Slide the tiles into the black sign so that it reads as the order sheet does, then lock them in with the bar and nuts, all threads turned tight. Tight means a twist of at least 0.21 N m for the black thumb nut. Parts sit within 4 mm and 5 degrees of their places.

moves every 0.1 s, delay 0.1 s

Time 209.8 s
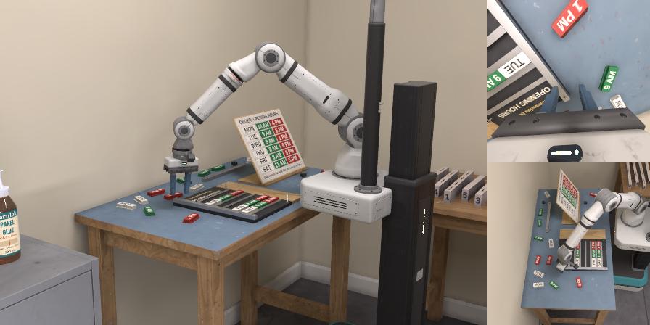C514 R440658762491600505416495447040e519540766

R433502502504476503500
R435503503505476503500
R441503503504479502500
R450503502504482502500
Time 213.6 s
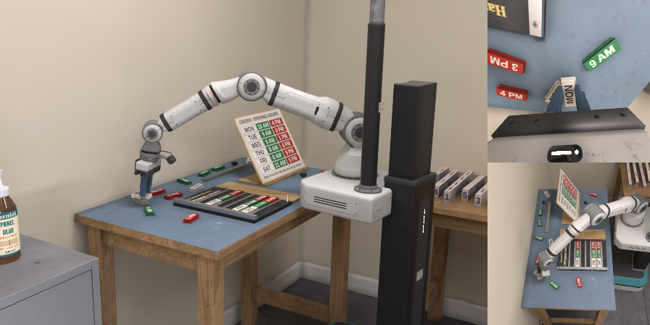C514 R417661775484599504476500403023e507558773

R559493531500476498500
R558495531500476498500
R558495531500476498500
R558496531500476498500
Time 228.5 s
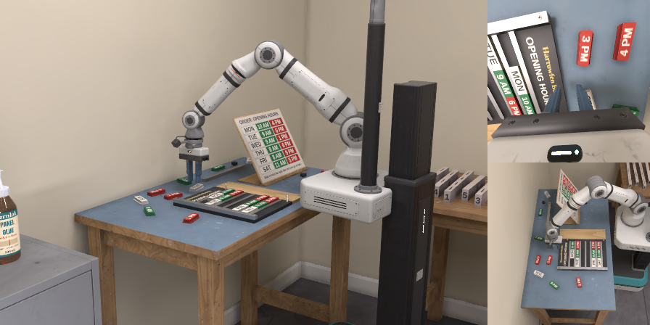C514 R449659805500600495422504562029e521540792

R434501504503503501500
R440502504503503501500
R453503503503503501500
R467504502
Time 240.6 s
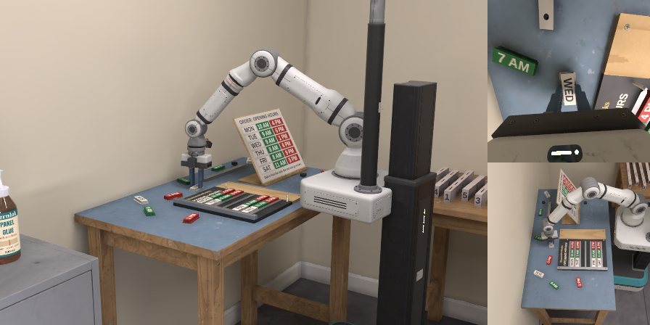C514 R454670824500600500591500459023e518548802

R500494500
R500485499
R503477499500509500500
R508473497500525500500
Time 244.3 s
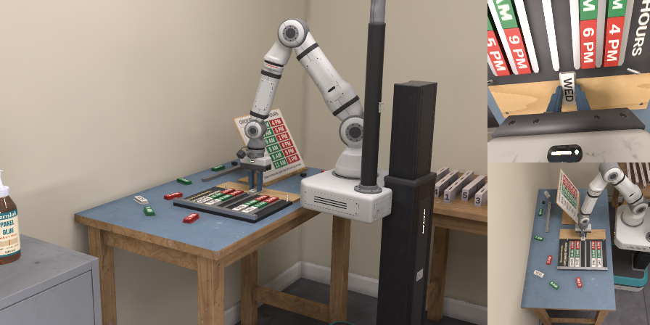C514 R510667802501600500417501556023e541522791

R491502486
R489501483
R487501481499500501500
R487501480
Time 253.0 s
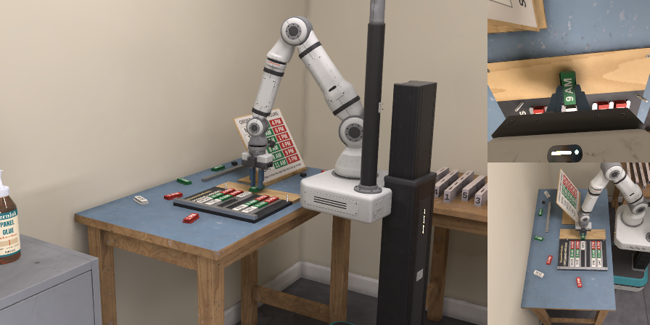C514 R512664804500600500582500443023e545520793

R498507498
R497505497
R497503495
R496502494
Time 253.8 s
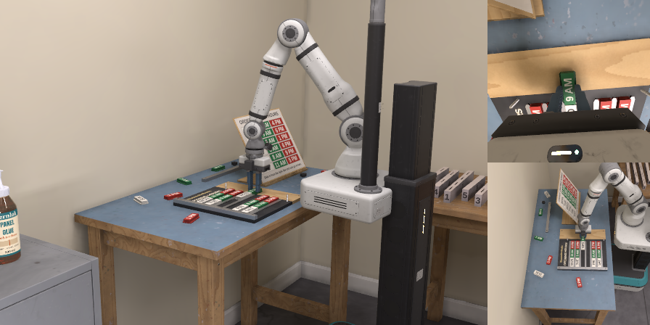C514 R509667800501600501582500443023e541522790

R488501481499500500500
R487501480499500501500
R487501481
R488501481
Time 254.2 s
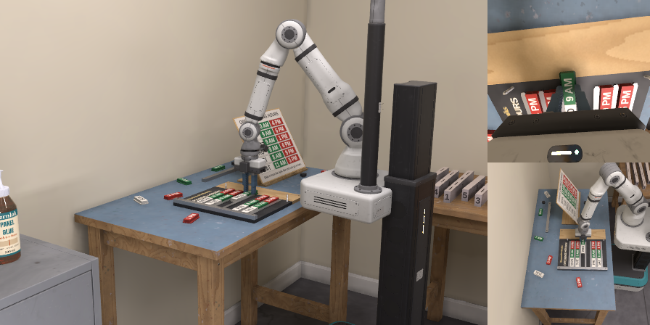C514 R504667792501600500582500443023e538523785

R490501484
R492501487
R495501492
hold
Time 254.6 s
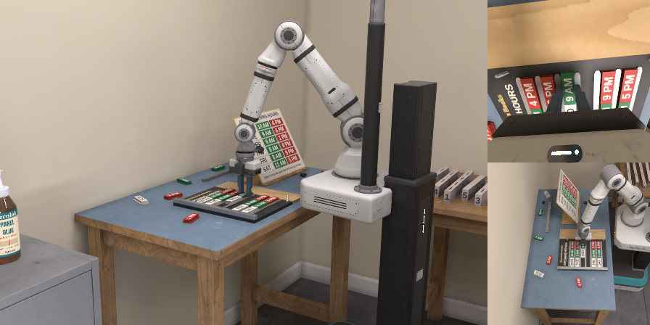C514 R500667787500600500582500443023e537523782

hold
hold
R500501500499500500510
R500501500499500500506
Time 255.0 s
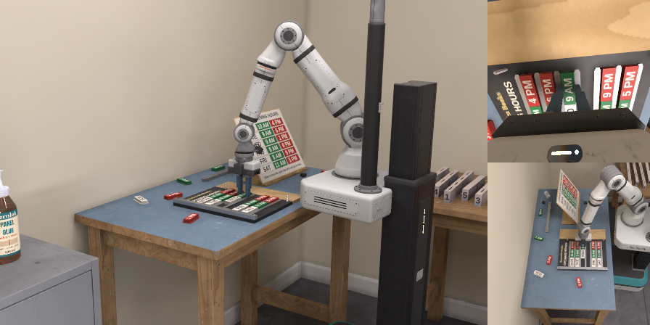C514 R500667786500600500582500443023e537523782

hold
hold
hold
hold
R500494499
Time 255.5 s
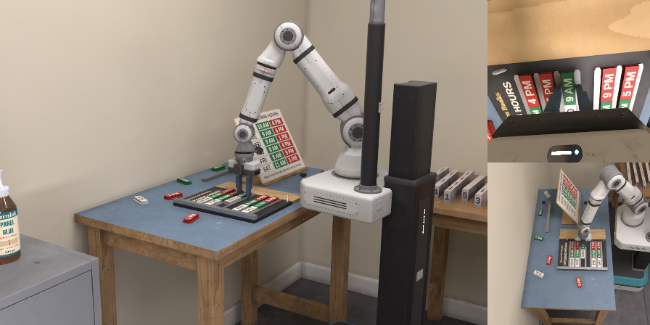C514 R500667786500600499582499443029e537523782

R499484498
R491479488500498500500
R477482471500496500500
R464490455500495500500
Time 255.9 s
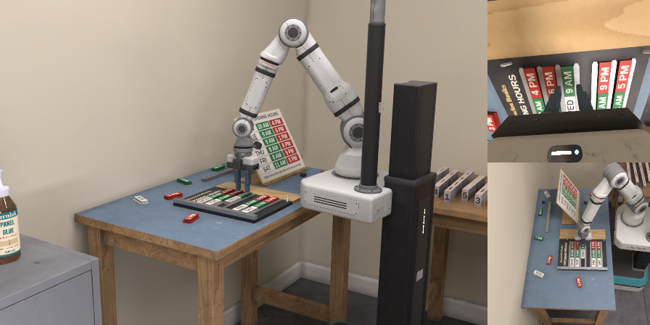C514 R496660781500600499584500445029e540521778

R458496447500494500500
R458499445500494500500
R457500444500494500500
R456501443500494500500
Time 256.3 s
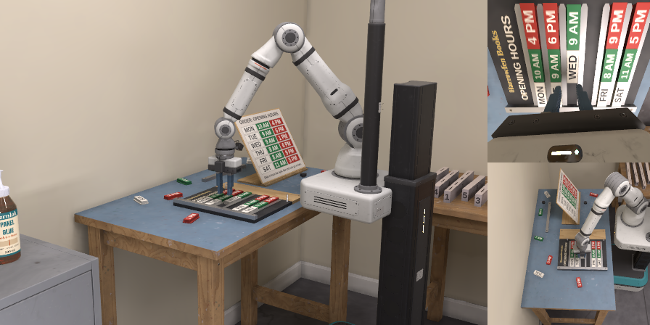C514 R481659763501600500587500452029e535524770

R456501444499493501500
R459501448499494501500
R463500454499495501500
R471502463500496500500
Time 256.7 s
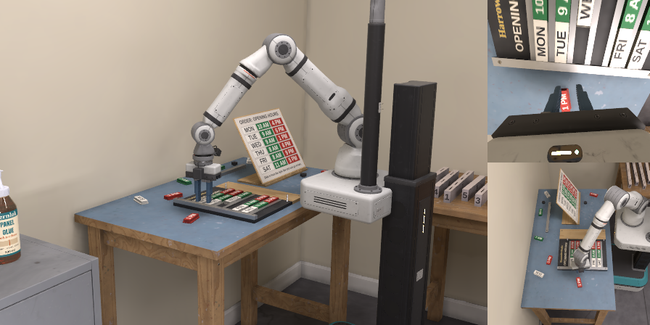C514 R463659742500600500591500459029e527533758

R480503474500497500500
R489504485499498500500
R495501494499499501500
hold
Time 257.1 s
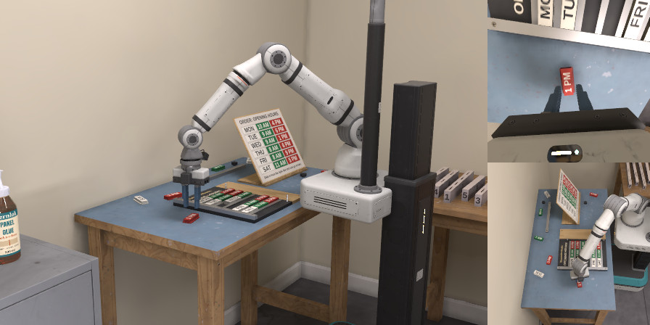C514 R456661732501600500593499463029e522540752

hold
hold
R499504501500500500511
R499508502
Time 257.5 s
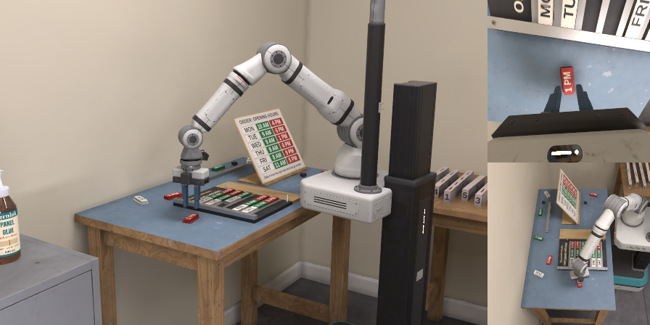C514 R455661732500600500593500463031e522540752

R499513502
R499515501
R500515500
R500513500
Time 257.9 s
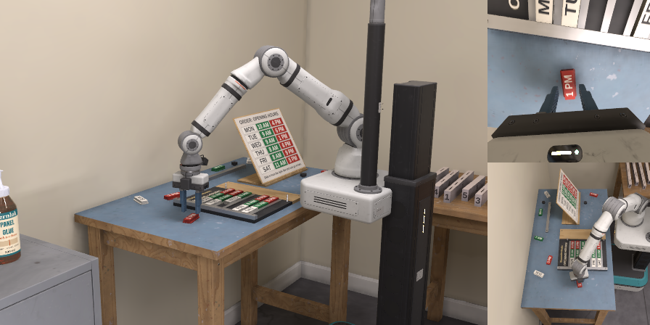C514 R455666733500600500593500463040e520543752

R500510500
R500506500
R501503500
hold
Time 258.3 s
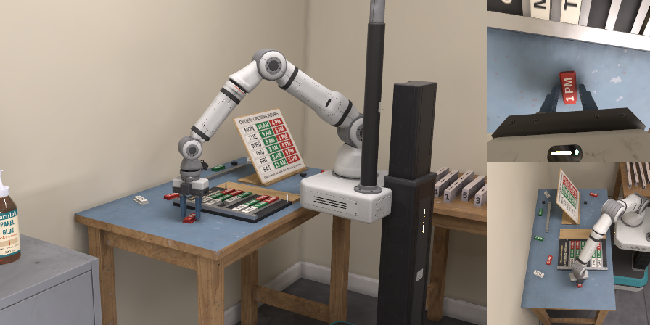C514 R455669733500600500593500463040e518545751

hold
R500500500
hold
R500500500500500500460
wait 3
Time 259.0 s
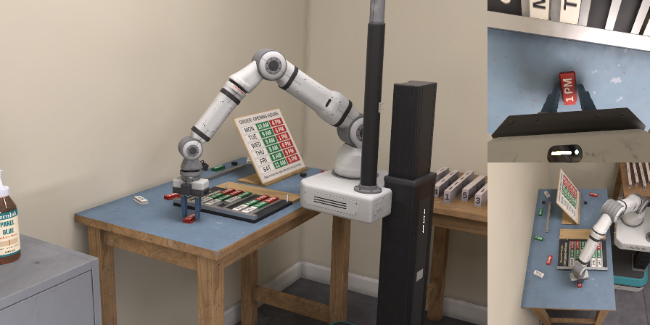C514 R455670733500600500593500463031e518545751

hold
hold
R500494500
R500484501
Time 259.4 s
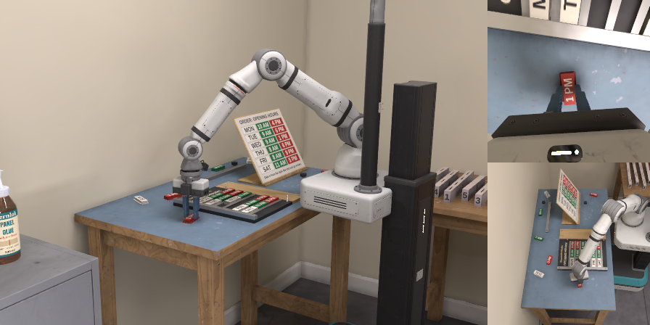C514 R455670733500600500593500463023e518545751

R506474509500501500500
R517469522500502500500
R529474537500504500500
R537484549500505500500
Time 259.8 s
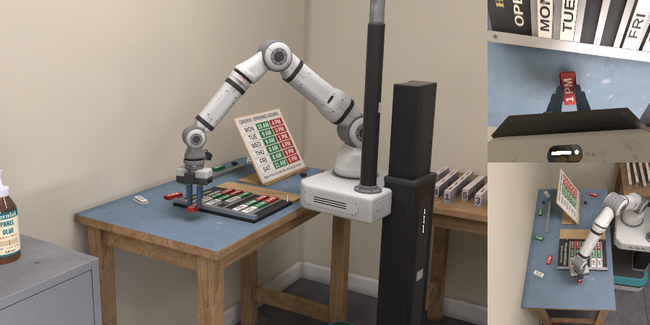C514 R461658741499600500592500460023e526535757

R541495554500505499500
R543499556500504499500
R543500556501504499500
R543499556501504500500
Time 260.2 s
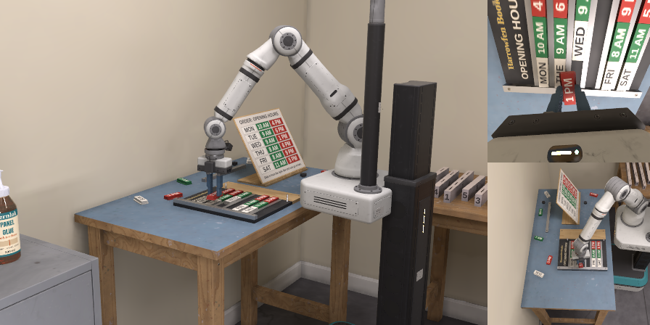C514 R479657762500600499589500455023e535525768

R542500556501505500500
R542500556501505500500
R542500556501505499500
R543500556500504499500
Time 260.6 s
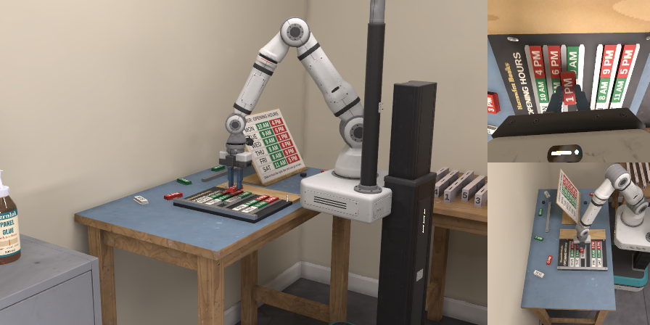C514 R496657784500600500586500449023e543519780

R540504552500504499500
R534510545501504500500
R524516533
R514518519501502500500
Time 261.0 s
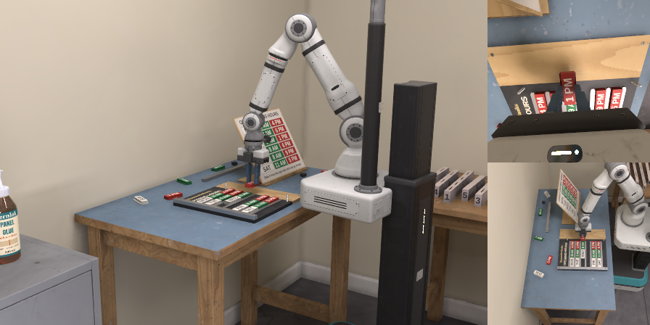C514 R510661802500600499583500444023e547518790

R506515509
hold
hold
hold
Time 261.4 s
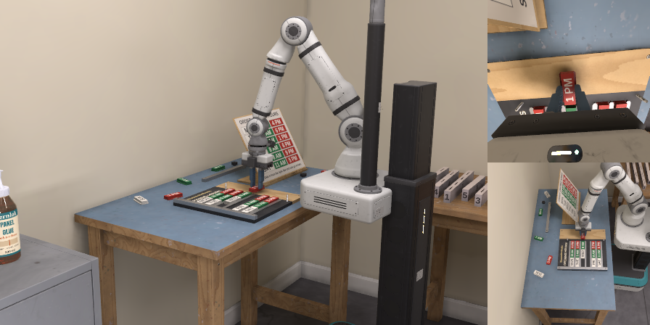C514 R512665804500600500583500444023e545520793

hold
R500503500501500499500
R500506499
R499507498
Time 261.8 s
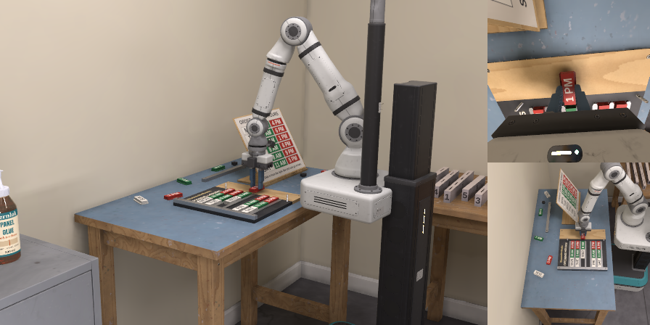C514 R512665804501600501583500444023e544520793

R498505497
R497503496
R496502494
R494502491
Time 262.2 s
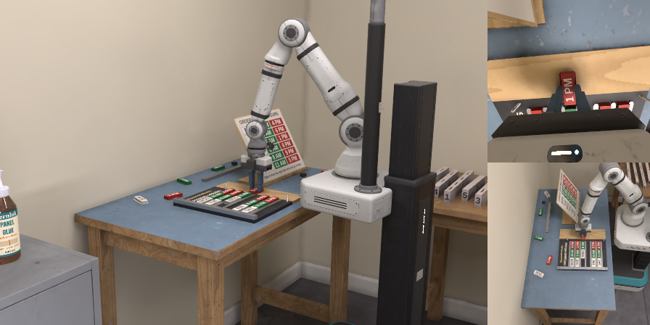C514 R511667803500600501583500444023e542521792

R492502489
R490501486
R489501484
R488501481499500500500
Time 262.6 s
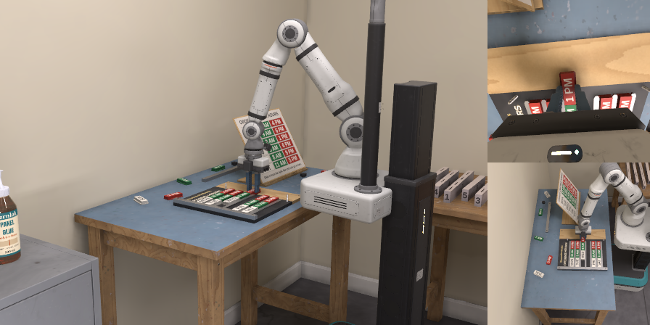C514 R507667797500600501583500444023e540522789

R488501480
R487500481
R488500482
R490500484
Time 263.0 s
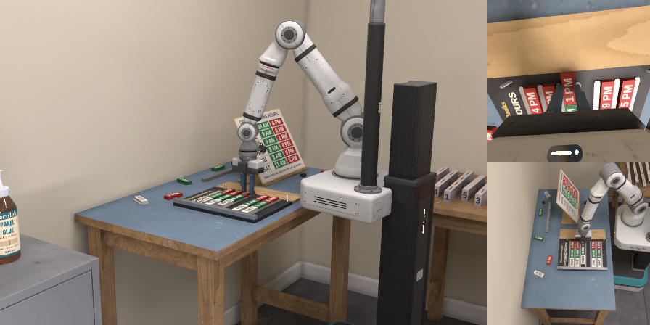C514 R503667791500600500583500444023e538523785

R492500487
R495500492
hold
hold
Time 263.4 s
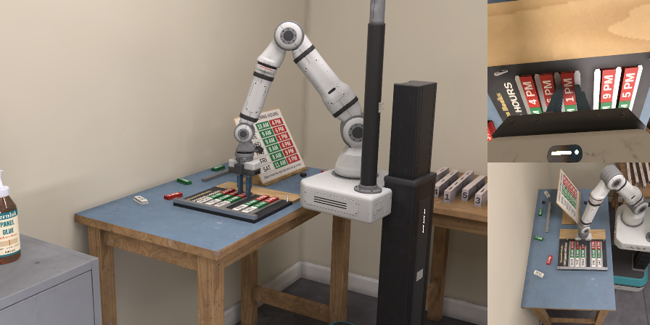C514 R500667787501600500583500444023e537523782

R499500498499500501510
R499500499499500501506
hold
R500500499500500500500
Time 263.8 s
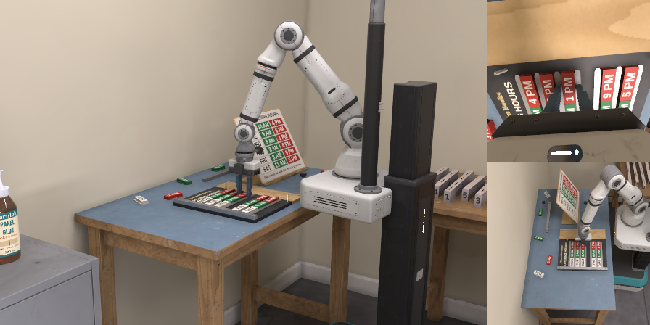C514 R500667787500600500583500444029e537523782

R500495500
R500486501
R496474508500499500500
R490463520500497500500
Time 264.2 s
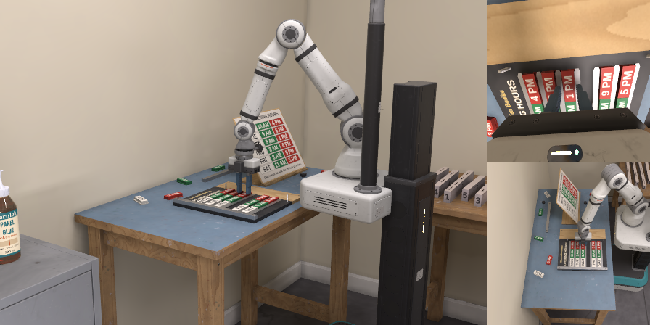C514 R500663787500600500583500444029e539522782

R484456532500496500500
R480454539501495500500
R479454542501494500500
R478455543501494499500
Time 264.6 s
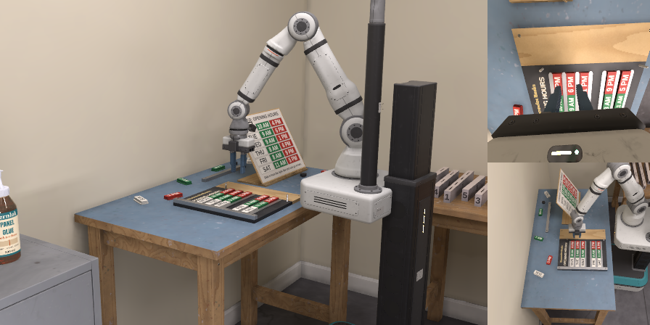C514 R492644802500600500587500450029e551515786

R478455544501494499500
R477456544501494500500
R477456544501495500500
R478457545501495500500
